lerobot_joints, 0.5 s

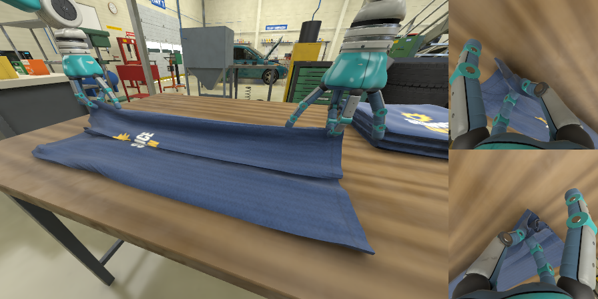R joints 90 25 -77 77 90 -85 -119, 492 -30 78, 1 0 -100, -99 -14 -1, 1, tips 0 -2 124, 75 0 122, 0 13 124, -76 0 122. L joints 92 97 -112 88 -70 66 9, 406 585 76, 0 -1 -100, 99 14 0, 0, tips 0 1 124, 75 0 122, 0 -12 123, -76 0 122. Torso joints 403. Base. Head 26 32. Camera 158 39 197, 77 37 -52, 44 -90 0
{"right_j1.pos": 89.6, "right_j2.pos": 25.0, "right_j3.pos": -77.2, "right_j4.pos": 77.0, "right_j5.pos": 90.4, "right_j6.pos": -85.2, "right_j7.pos": -118.6, "right_grip.pos": 1, "right_thumb_x.pos": 0.0, "right_thumb_y.pos": -1.9, "right_thumb_z.pos": 123.9, "right_index_x.pos": 75.4, "right_index_y.pos": 0.0, "right_index_z.pos": 122.0, "right_middle_x.pos": 0.0, "right_middle_y.pos": 12.6, "right_middle_z.pos": 123.6, "right_ring_x.pos": -75.7, "right_ring_y.pos": 0.0, "right_ring_z.pos": 121.8, "left_j1.pos": 91.8, "left_j2.pos": 96.5, "left_j3.pos": -111.9, "left_j4.pos": 87.7, "left_j5.pos": -70.0, "left_j6.pos": 66.1, "left_j7.pos": 9.4, "left_grip.pos": 0, "left_thumb_x.pos": 0.0, "left_thumb_y.pos": 1.4, "left_thumb_z.pos": 123.5, "left_index_x.pos": 75.5, "left_index_y.pos": 0.0, "left_index_z.pos": 122.0, "left_middle_x.pos": 0.0, "left_middle_y.pos": -12.3, "left_middle_z.pos": 123.2, "left_ring_x.pos": -75.7, "left_ring_y.pos": 0.0, "left_ring_z.pos": 121.8, "t1.pos": 403.2, "forward.pos": 0.0, "left.pos": 0.0, "turn_left.pos": 0.0, "pan.pos": 25.9, "tilt.pos": 31.6}

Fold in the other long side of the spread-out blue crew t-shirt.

{"right_j1.pos": 89.4, "right_j2.pos": 20.5, "right_j3.pos": -78.9, "right_j4.pos": 65.6, "right_j5.pos": 90.6, "right_j6.pos": -83.3, "right_j7.pos": -125.8, "right_grip.pos": 0, "right_thumb_x.pos": 0.0, "right_thumb_y.pos": 24.3, "right_thumb_z.pos": 103.0, "right_index_x.pos": 75.4, "right_index_y.pos": 0.0, "right_index_z.pos": 122.1, "right_middle_x.pos": 0.0, "right_middle_y.pos": -22.9, "right_middle_z.pos": 95.8, "right_ring_x.pos": -76.1, "right_ring_y.pos": 0.0, "right_ring_z.pos": 121.6, "left_j1.pos": 88.4, "left_j2.pos": 89.7, "left_j3.pos": -111.3, "left_j4.pos": 79.2, "left_j5.pos": -66.8, "left_j6.pos": 64.4, "left_j7.pos": 6.4, "left_grip.pos": 0, "left_thumb_x.pos": 0.0, "left_thumb_y.pos": -23.9, "left_thumb_z.pos": 103.3, "left_index_x.pos": 75.5, "left_index_y.pos": 0.0, "left_index_z.pos": 122.0, "left_middle_x.pos": 0.0, "left_middle_y.pos": 22.6, "left_middle_z.pos": 96.0, "left_ring_x.pos": -75.5, "left_ring_y.pos": 0.0, "left_ring_z.pos": 121.6, "t1.pos": 404.0, "forward.pos": 0.0, "left.pos": 0.0, "turn_left.pos": 0.0, "pan.pos": 25.8, "tilt.pos": 31.6}
